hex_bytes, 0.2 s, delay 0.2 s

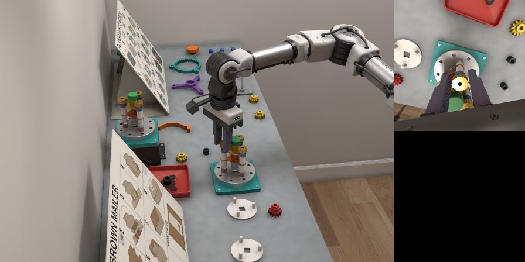R 48 814 1171, 0 100 0, -58 0 81, 29. Base. Camera 1740, -1 55 83, 100 3 0

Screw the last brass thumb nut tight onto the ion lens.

7F680B8027FA7FEA74DDB800800800
